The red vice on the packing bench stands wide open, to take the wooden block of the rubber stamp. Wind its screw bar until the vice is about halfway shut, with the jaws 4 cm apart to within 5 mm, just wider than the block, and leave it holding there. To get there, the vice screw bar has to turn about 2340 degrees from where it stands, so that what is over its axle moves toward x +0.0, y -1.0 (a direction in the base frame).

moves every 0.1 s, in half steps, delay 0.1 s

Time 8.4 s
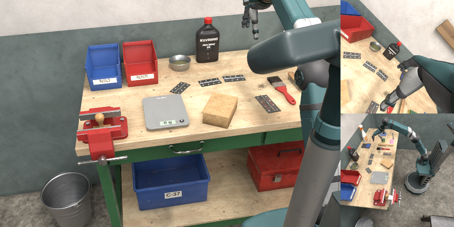C536 R569617529501600500485500599096t515488623i521606624m504606625e587606423

hold
R487500493500494498500
R470502482503486495500
R450504469506478491500
R435504457511472490500
R426506448511468490500
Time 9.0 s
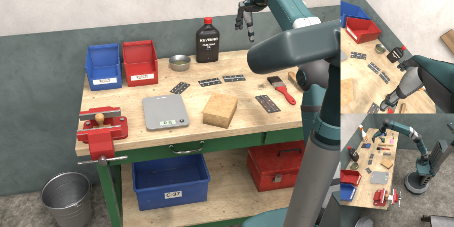C536 R561618525505600504473498596096t515488623i521606624m504606625e586603418

R424508443511466488500
R424510443513466489500
R426512440513466491500
R427512438513466491500
R427514436513466491500
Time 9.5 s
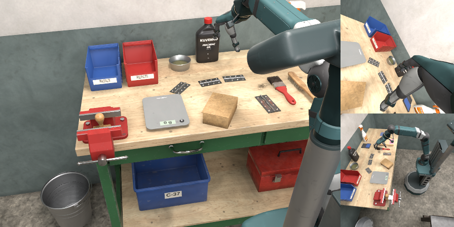C536 R542621511512598518444491583096t515488623i521606624m504606625e585596401

R428514434513466491500
R430514433514468493500
R432516433514468493500
R433518431515466491500
R435518432515466491500
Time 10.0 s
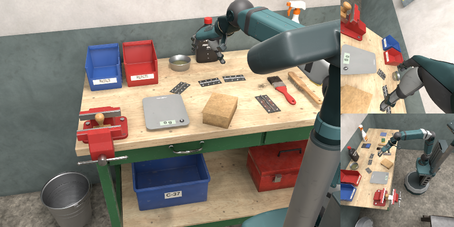C536 R525625495512593535421487560096t515488623i521606624m504606625e587592387

R437518430516468494500
R438520428516468494500
R440520429516468494500
R442520429516468494500
R444520428516468494500
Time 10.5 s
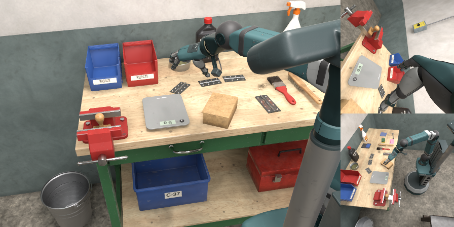C536 R509630478505585552406487532096t515488623i521606624m504606625e592591378

R446520427518468494500
R448522427518468494500
R450522428518468494500
R450522428517468496500
R452524428519468497500
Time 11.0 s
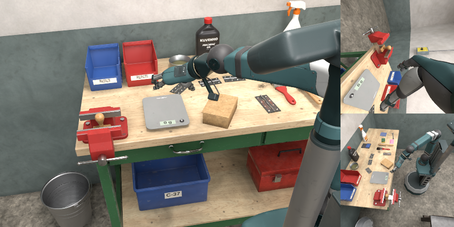C536 R495635460493575566401490500096t515488623i521606624m504606625e597591373

R455524427519468497500
R457524427519468497500
R459524428519470497500
R460526428519470497500
R463526427521470497500
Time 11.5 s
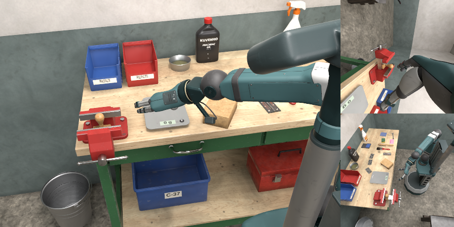C536 R483641442475562574404496471096t515488623i521606624m504606625e600592372

R465526427523470498500
R469526428523470498500
R471528429523470498500
R473530429523472498500
R474532432523472498500
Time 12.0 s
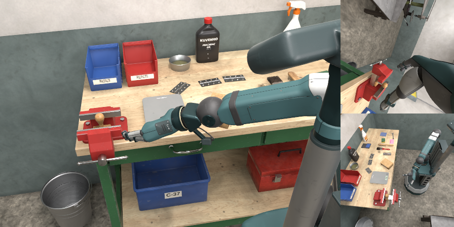C536 R474648424456546577416508447096t515488623i521606624m504606625e600592373

R476534432525472498500
R478534431525472498500
R482536432525472498500
R485534438523476500500
R489530448521478499500
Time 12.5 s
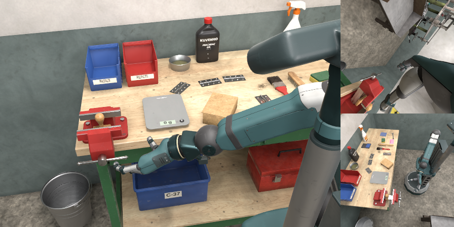C536 R467656407438530572432524431096t515488623i521606624m504606625e597591375

R492524459516482500500
R495516470512488501500
R499512481508492500500
hold
hold
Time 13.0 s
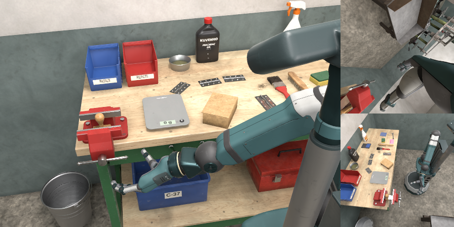C536 R466661399429521568440533427096t515488623i521606624m504606625e594591376

R496500499
R481510512500502500500
R465522526500504500500
R449532539500506500500
R441534545500508500500
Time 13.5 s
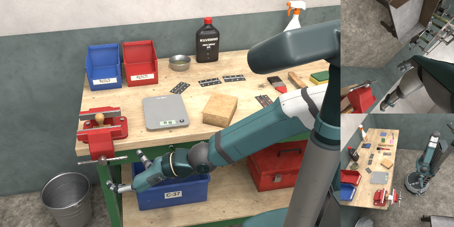C536 R460664402431521569439534429096t515488623i521606624m504606625e588592376

R440536549500508500500
R442538551500508500500
R444538552500508500500
R447538553500508500500
R457536549500508502500
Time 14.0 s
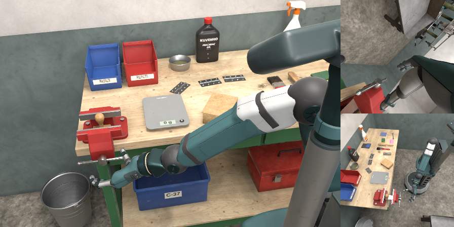C536 R445674416436521574434534433096t515488623i521606624m504606625e567596381

R468532544500506502500
R488534530500504500500
R504542516500502500500
R507556506
R498570501
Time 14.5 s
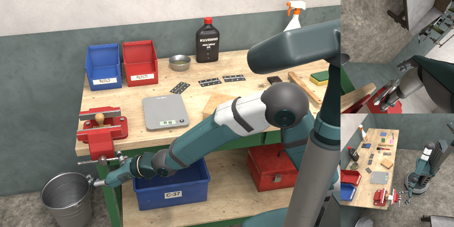C536 R440684424440521577430533436096t515488623i521606624m504606625e555601385

R468580494500498500500
R437576486498496500500t508503502
R414548480498494500500t509506503
R403516477500492500500t507509504
R403476475t504511504
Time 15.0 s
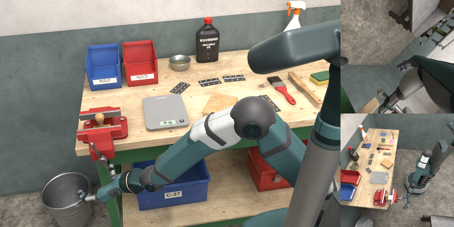C536 R428700423438521576432534435096t517480620i521606624m504606625e540612388

R413444478500494502500t500513504
R442414485t496513504
R475396492500498500500t493511504
R516394502500500498500
R553408511500502498500t489501500
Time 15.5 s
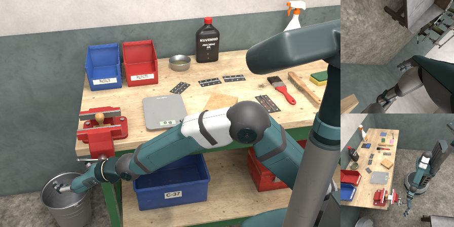C536 R414683422436521574433533433095t527496625i521606624m504606625e538614387

R582442519500504500500t487495498
R598476521500506500500t486488497
R600516519500506498500t490484495
R589554516500506498500t494481494
R555588512t500480494
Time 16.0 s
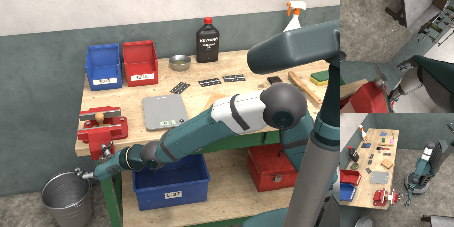C536 R435677425439521577430533436092t505499625i521606624m504606625e554602385

R517606504t506483496
R474600496500498500500t512486497
R439580489498496500500t515492500
R414546482498494500500t515500502
R401512477498494500500t515506504
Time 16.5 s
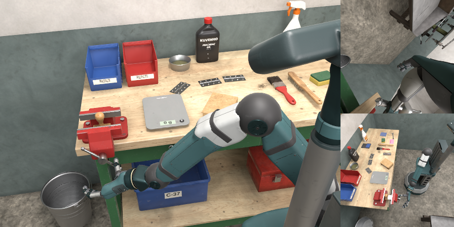C536 R432699425439521577431534436096t508476618i521606624m504606625e543609389

R403474475500494502500t510507503
R415442478500494502500t504509504
R444412486t499510504
R477394492t495511504
R520396501500500498500t490510504
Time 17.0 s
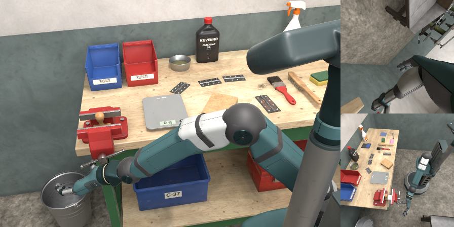C536 R414688423437521575433533434096t535486621i521606624m504606625e536616388

R555406510502502499500t484502502
R584436519502504499500t482495500
R597476525502506499500t485488497
R598520521501506496500t482482495
R589558516501506496500t487480494
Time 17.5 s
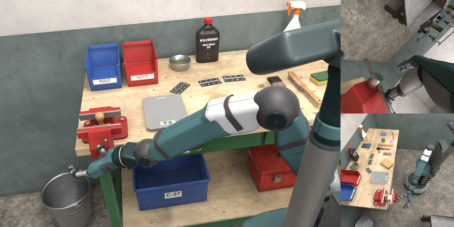C536 R431674426439520577430532436089t515502626i521606624m504606625e552603386

R551592509t494483494
R511608499t500488496
R467598492498498500500t506493498
R434576485498496500500t510499502
R410542481498494500500t513506505
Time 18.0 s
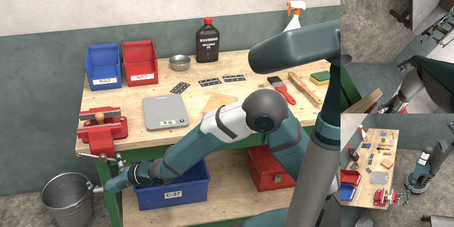C536 R435696427440521578430534437096t500475615i521606624m504606625e546607389

R399510476500492500500t514513508
R401470475t511515507
R415438478498494500500t506517507
R446410484t500517506
R480394491500498500500t496515505
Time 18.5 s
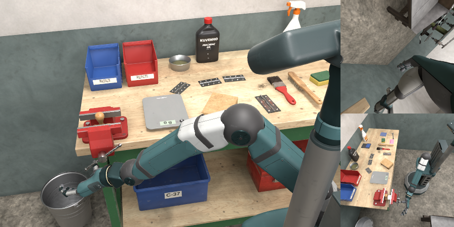C536 R414692425438522575432533434096t527484622i521606624m504606625e535617389

R523396500502500500500t489510503
R559412511502502500500t486503500
R586448518500506498500t485495498
R598482521500506498500t487487497
R596524520500506498500t490480496
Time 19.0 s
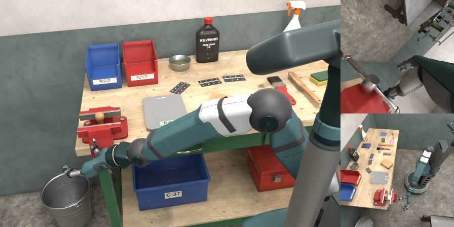C536 R426674427439521577430533436082t516509627i521606624m504606625e548606387

R584562517500506498500t496477495
R548594508t502479494
R508608500t505483495
R463596493498498500500t510488497
R432574485498494500500t514495500
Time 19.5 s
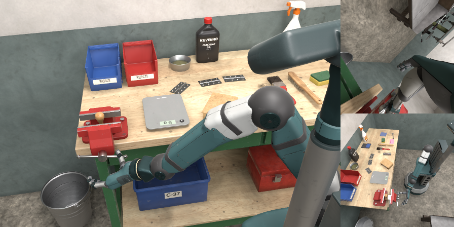C536 R438693429442521578429534438096t501482618i521606624m504606625e549605388

R410540479500494500500t514503503
R401506477500492502500t511508504
R406466478498494501500t507510505
R421434478498494500500t505512505
R452408486500496500500t501513505
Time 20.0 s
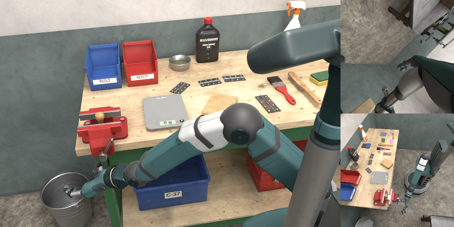C536 R416696427438522576432533435096t526480620i521606624m504606625e535617390

R485392494t495514505
R529398507502502500500t490510503
R556416516502504500500t486502501
R547448512t485494499
Rt486487497
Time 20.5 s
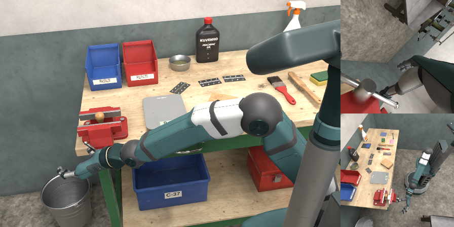C536 R420674427439521576431532436087t525504627i521606624m504606625e544609388

R505496505t487488496
Rt490491496
Rt494492497
Rt498493497
Rt501495498
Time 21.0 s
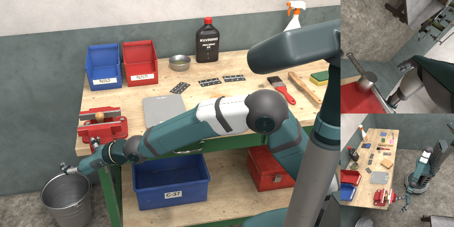C536 R421673429439521577431533436096t508489622i521606624m504606625e547607388

hold
Rt503498500
Rt504499500
R507500498
R542502505498502500500t503500500
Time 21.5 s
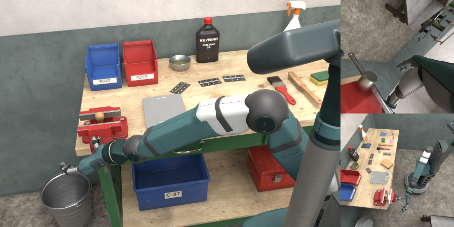C536 R421673429439521577431533436096t510487622i521606624m504606625e547607388

R579510514498506500500t504499500
R593536517500506500500
R581568514500506500500t505493498
R542596505t504493498
R502608499498500501500t504493499
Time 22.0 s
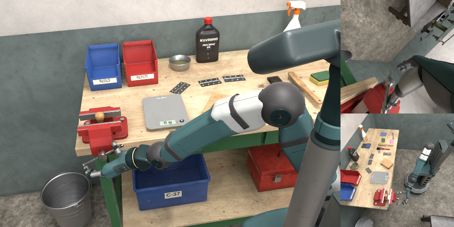C536 R438682431442521579429534439096t506491622i521606624m504606625e554602387

R461596492498498501500t506495500
R428574484500494500500t506500502
R408536481500492500500t506505503
R401502477t503510504
R405464476498494501500t500514505
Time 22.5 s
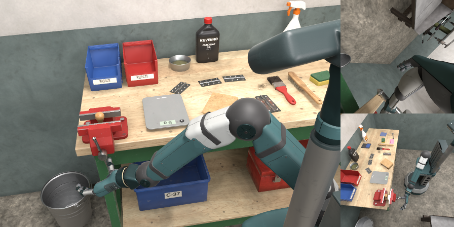C536 R425700430440521577430534437096t513478619i521606624m504606625e538614391

R419432479500494502500t499513504
R452406486t496513504
R491392496t494512503
R533398508502502499500t491508502
R567422519500504498500t490501500
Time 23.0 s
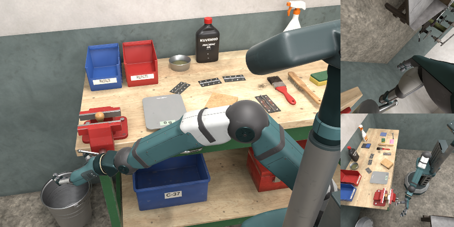C536 R414681427438521576431533435092t522499625i521606624m504606625e538614389

R587458522500506498500t491494498
R597492523500506498500t493487497
R592532519500506498500t496482495
R577570515500506500500t500478495
R538598505t505480495
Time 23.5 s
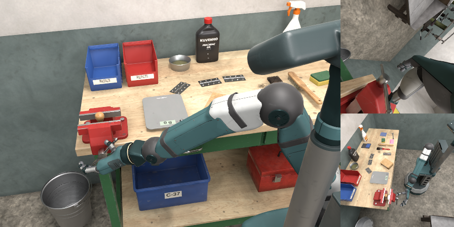C536 R436678432443521579428533439090t507501624i521606624m504606625e553603387

R497608495498500500500t508485496
R454594486498496500500t510493498
R426570481500494500500t512501501
R408534479500492500500t511508504
R401500477500492500500t508512505
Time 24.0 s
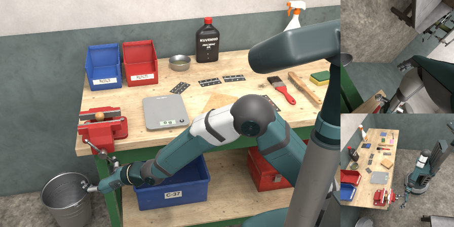C536 R429699431441521578429534438096t515481618i521606624m504606625e541612391

R409460477500494502500t503515505
R424430481500494502500t499516505
R459404490500498500500
R496392501500500500500t494511503
R538402514502504500500t492503501
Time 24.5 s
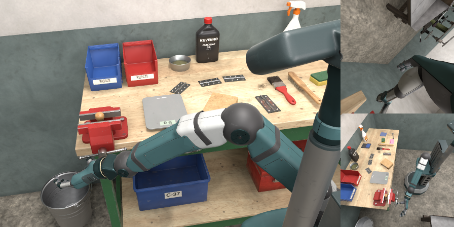C536 R412686428439522576431533435092t529499625i521606624m504606625e535617390

R569424522502504500500t489497500
R589460525500506498500t486490498
R597494525500508498500t484484497
R592536521500506498500t487479496
R575574515500506498500
